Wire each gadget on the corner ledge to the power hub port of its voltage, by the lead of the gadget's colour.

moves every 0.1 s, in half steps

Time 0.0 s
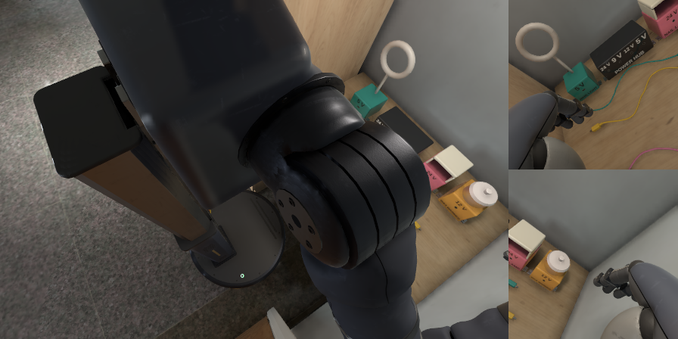C566 R622615266500600500585500552096t515488623i521606624m504606625r487607622l472604602e548613218 L540645344500600500415500448096t515512623i521394624m504394625r487393622l472396602e464637373

hold
Rm500498500
Ri498500500m500481499r500489501l500498501
Ri496500500m500456485r500458494l502476507
Ri495500500m502446462r502437467l506446496
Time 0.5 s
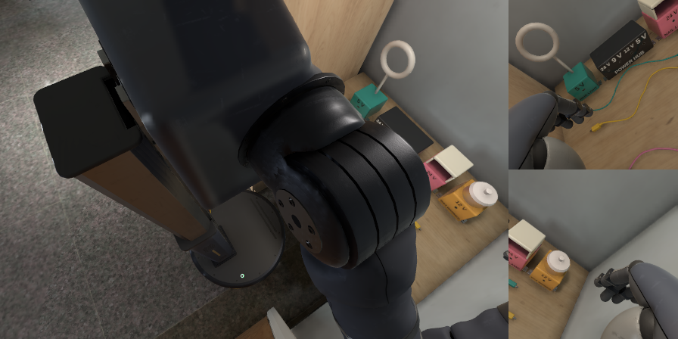C566 R622615266500600500585500552096t515488623i520606624m504593625r487598623l472602604e548613218 L540645344500600500415500448096t515512623i521394624m504394625r487393622l472396602e464637373

Rm502461457r503451448l507440468
Ri498500500m502484470r502479458l505463455
Rl501490466
Rm500499494
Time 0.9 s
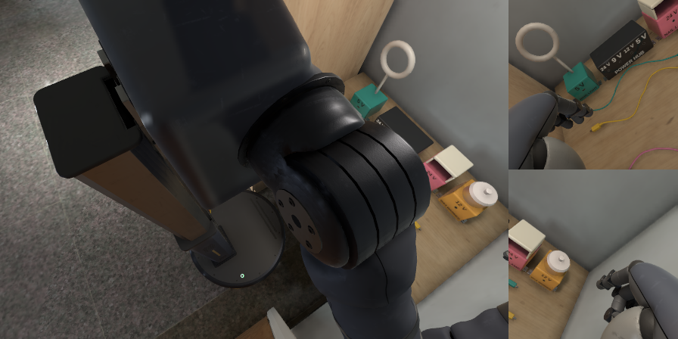C566 R622615266500600500585500552072t515488623i515605624m506544579r490540571l479538566e548613218 L540645344500600500415500448096t515512623i521394624m504394625r487393622l472396602e464637373

Rt500501500i500499500m500500496r500501495l500501494
R500504508502504502500t500509501i500491501m500500497
R498512518506508504500t500514501i500488501
R497524534512516506500t500515501i500485501
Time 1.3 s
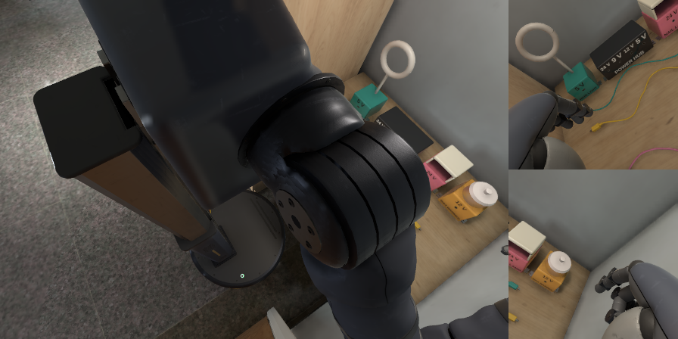C566 R622615268499600501586500550063t515494624i515599625m506544575r490540566l478539560e548614219 L540645344500600500415500448096t515512623i521394624m504394625r487393622l472396602e464637373

R497534550516524508500t500513500i500486500
R495546566522532510500t500513500i500487500
R494556578528538509500t500513500i500488500
R492560586532542507500t500512500i500488500
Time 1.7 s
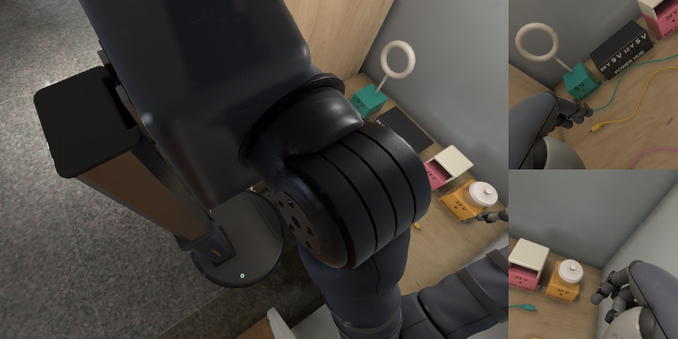C566 R620626283494598520596500528033t515513624i515579625m506544574r490540566l478539560e544623229 L541645344500600500415500448096t515512623i521394624m504394625r487393622l472396602e464637373

R492560588534542507500t500510500i500488500
R490562586534542503500t500509500i500495500
R490564586532542501500t500503500i500496500
R488564586532542497500t500503500i499497500e425528568
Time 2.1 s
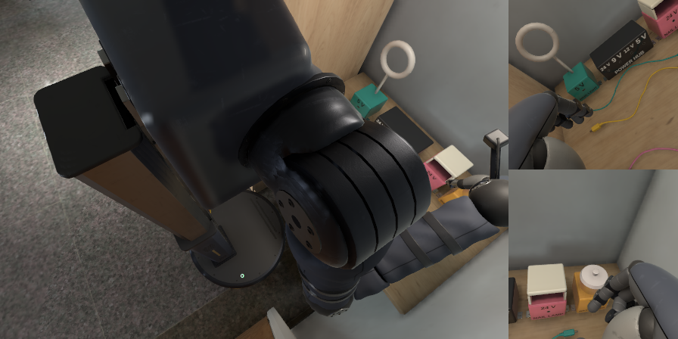C566 R619637300500591542600500500018t515524624i516570625m506544574r490540566l478539560e531635249 L541645344500600500415500448096t515512623i521394624m504394625r487393622l472396602e464637373

R488562586534542495500t500502499i500496499e433516541
R488558578530538493500t501513497i501487497m500500498r500500498l501501498e443510533
R489550566526534493500t500503499i500496499m500500499r500500499l501500500e455506535
R493538552520526494500t501508498i501492498m500500498r500500498l500500498e469504527
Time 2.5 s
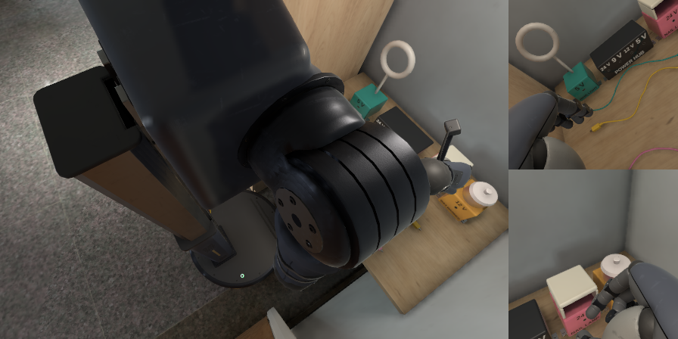C566 R618650319518578560596500471006t516531623i516561624m506544573r490540565l479539559e518637257 L540645344500600500415500448096t515512623i521394624m504394625r487393622l472396602e464637373

R495526536512516494500t499495502i499507502m500500501r500500501l500500501e482502516
R496514520506510496500e492500508
Rm500500502
hold
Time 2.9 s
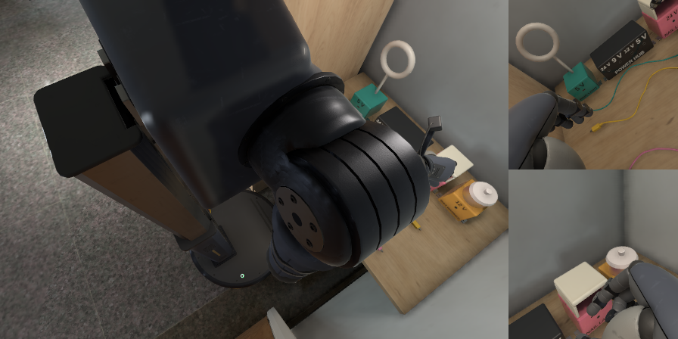C566 R617655327528572563592499460012t515528625i515566625m506544574r490540566l479539560e516637260 L541645344500600500415500448096t515512623i521394624m504394625r487393622l472396602e464637373

Rt500499500
hold
B497500500
B489500500
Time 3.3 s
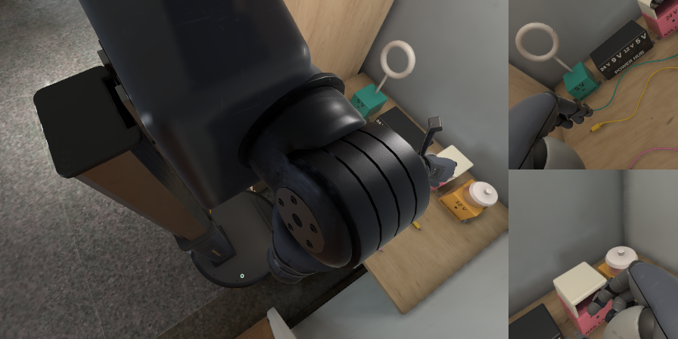C566 R617655326528572563592500460013t515527624i515566626m506544575r490540566l479539560e515637260 L540645344500600500415500448096t515512623i521394624m504394625r487393622l472396602e463637373

B477500500
R494496496502500500500 B466500500
B457500501
B449500501
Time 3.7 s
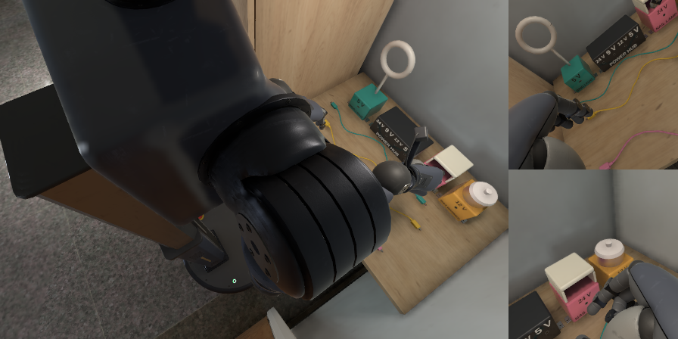C566 R605655319528572564592500460013t515527624i515566626m506544575r490540566l479539560e504637252 L529645337500600500415500448096t515512623i521394624m504394625r487393622l472396602e452637366

B442500501
B437500500
B435500501
B435500501
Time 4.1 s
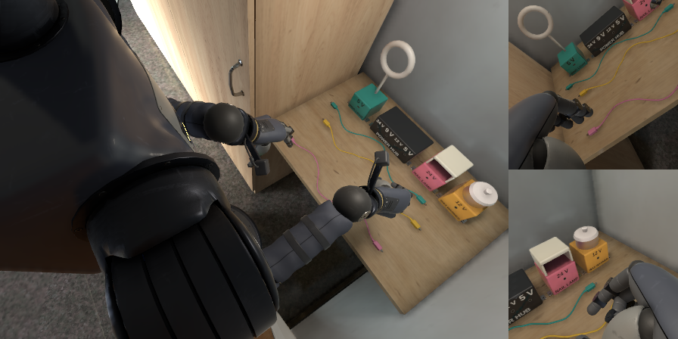C566 R585655307528572564592500460013t515527624i515566626m506544575r490540566l479539560e481637238 L509645325500600500415500448096t515512623i521394624m504394625r487393622l472396602e428637352

B437500501
B440500500
B445500500
B453500500
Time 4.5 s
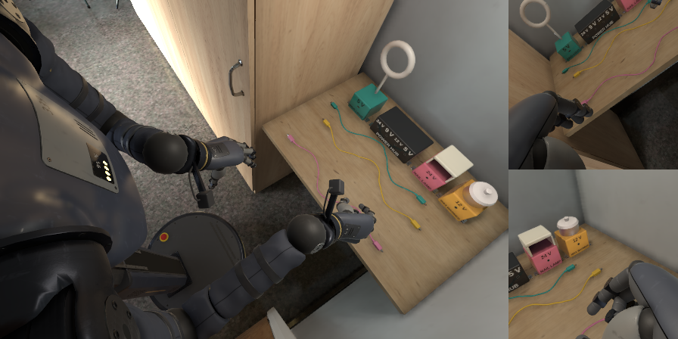C566 R559654291528572564592500460013t515527624i515566626m506544575r490540566l479539560e458637224 L482645309500600500415500448096t515512623i521394624m504394625r487393622l472396602e406637338

B462500501
B472500501
B483500500
hold
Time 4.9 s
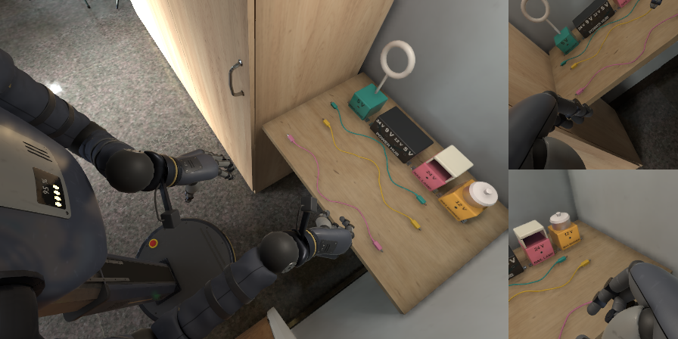C566 R547654284528572564592500460013t515527624i515566626m506544575r490540566l479539560e447637218 L471645302500600500415500447096t515512623i521394624m504394625r487393622l472396602e394637331

hold
hold
hold
hold
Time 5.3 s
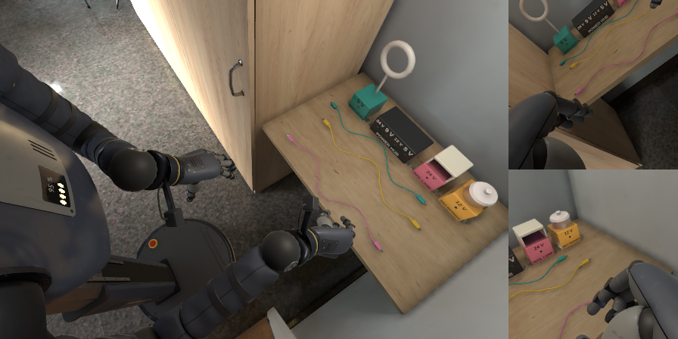C566 R549655285527572564592500460013t515527624i515566626m506544575r490540566l479539560e447637218 L472645303500600500415500447096t515512623i521394624m504394625r487393622l472396602e394637331

hold
L496506502500498502500
L490530514498492508500
L473570533496482518500
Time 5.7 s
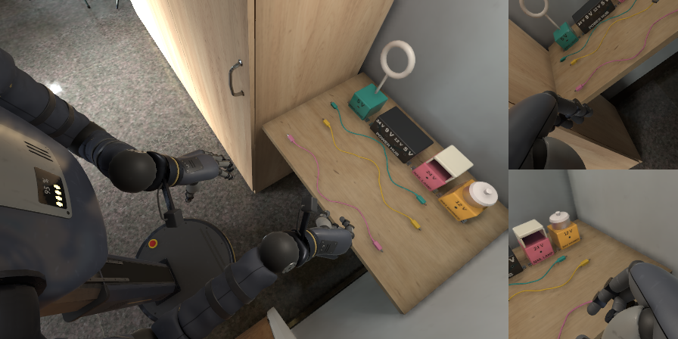C566 R548655285528572564592500460013t515527624i515566626m506544575r490540566l479539560e447637218 L470648303497600500416497445096t515512623i521394624m504394625r487393622l472396602e393637331

L445612551495470530500
L409644568495460540500
L370662579497452546500
L334664586499448548500
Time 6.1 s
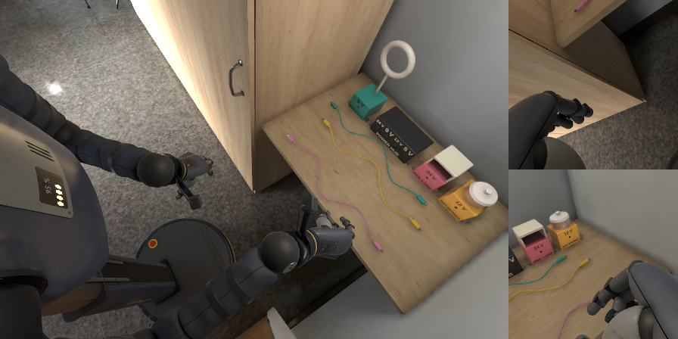C566 R548655285528572564592500460013t515527624i515566626m506544575r490540566l479539560e447637218 L450677317470595491440474424096t515512623i521394624m504394625r487393622l472396602e375636332

L308648588503450548500
L300620582507452544500
L313588568509458538500
L349556551509470530500
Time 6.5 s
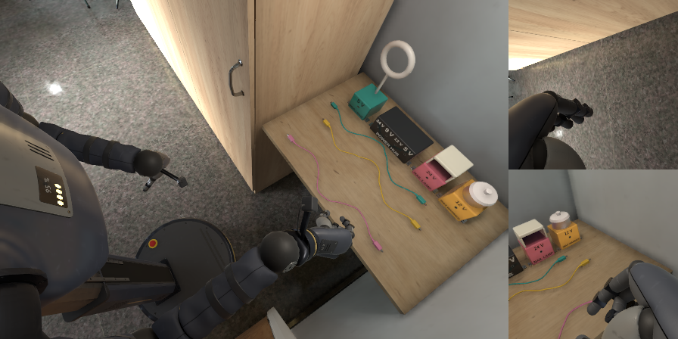C566 R548655285528572564592500460013t515527624i515566626m506544575r490540566l479539560e447637218 L407704335446581478482463409096t515512623i521394624m504394625r487393622l472396602e353628333

L403530532506482518500
L458510513504492508500
hold
L504500500
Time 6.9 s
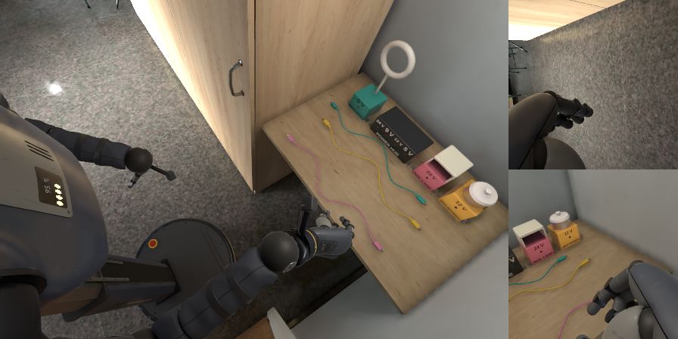C566 R548655285528572564592500460013t515527624i515566626m506544575r490540566l479539560e447637218 L393708339441577476493465406096t515512623i521394624m504394625r487393622l472396602e348625333

hold
hold
hold
R502496488500508500500e502500492
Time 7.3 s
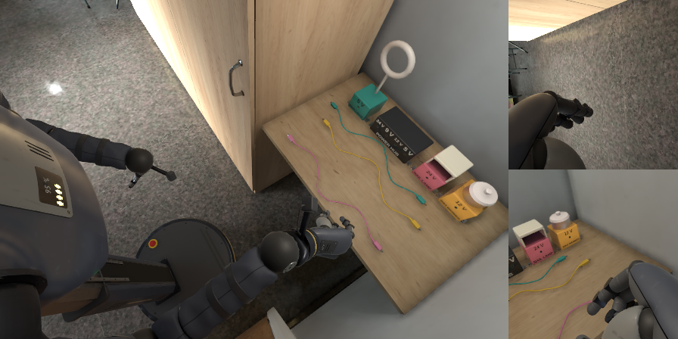C566 R548655284528572564591500460013t515527624i515566626m506544575r490540566l479539560e447637218 L394708339441577476492465406096t515512623i521394624m504394625r487393622l472396602e348625333

R507492474500516500500e506498484
R511486454500524500500e506498480
R515480438500534500500e508496478
R518476424500544500500e515496474
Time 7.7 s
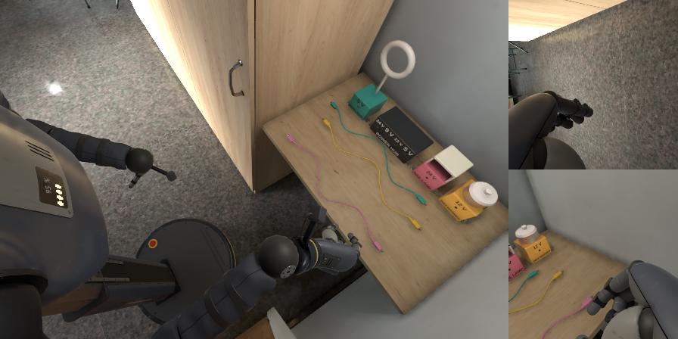C566 R551651273541572556581500441013t515527624i515566626m506544575r490540566l479539560e448637213 L394708339441577476492465406096t515512623i521394624m504394625r487393622l472396602e348625333

R522474416500550500500e527494471
R524472411500554500500e539494471
R526470411500554500500e538496487
R526472411498554500500e528500513
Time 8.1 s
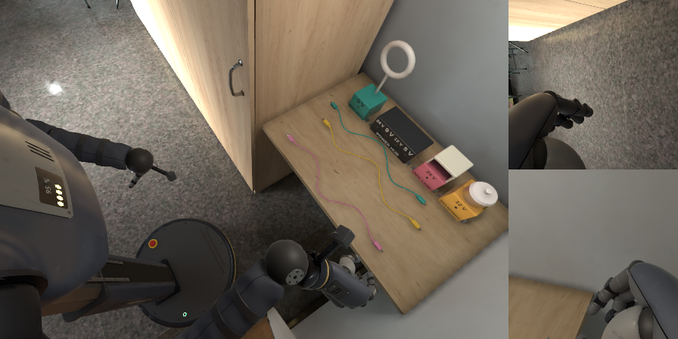C566 R557645253560571536551500414013t515527624i515566626m506544575r490540566l479539560e455636208 L394708339441577476492465406096t515512623i521394624m504394625r487393622l472396602e348625333

R526472411498554500500e530500521
R526470413500554500500e536500523
R526472415500552502500e539500529
R522476426500546502500e537500531
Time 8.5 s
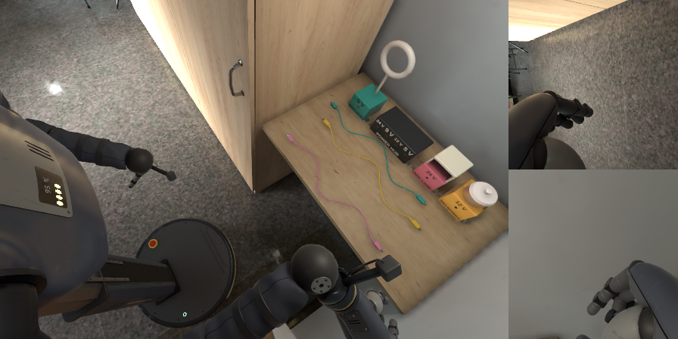C566 R562639235569572513518500402013t515527624i515566626m506544575r490540566l479539560e462636213 L394708339441577476492465406096t515512623i521394624m504394625r487393622l472396602e348625333

R519480438500540500500e535498525
R515486454498530500500
R509490470498518500500
R504494486500508500500
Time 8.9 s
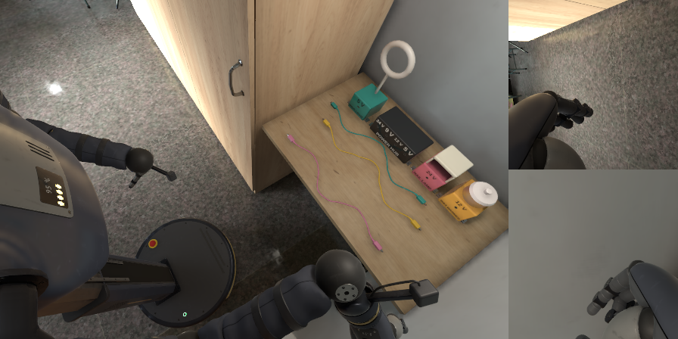C566 R566636223570572496495500400013t515527624i515566626m506544575r490540566l479539560e468635217 L394708339441577476492465406096t515512623i521394624m504394625r487393622l472396602e348625333

hold
R500500500
hold
B500500501
B500500506
R500500500 B500500516
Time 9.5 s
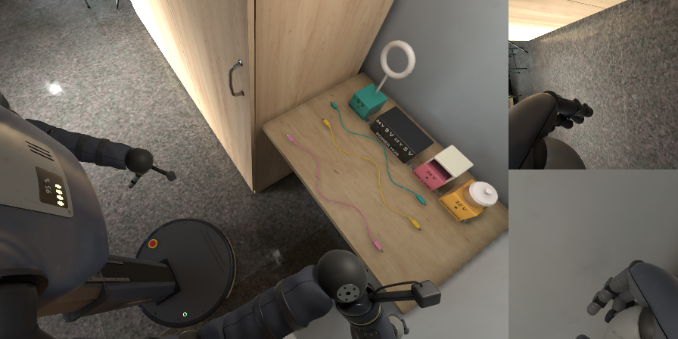C566 R566636224570572497495500400013t515527624i515566626m506544575r490540566l479539560e469635217 L394708339441577476493465406096t515512623i521394624m504394625r487393622l472396602e348625333

B500500529
R500500502 L498500500 B500500540
R500500504 B500500550
B500500558
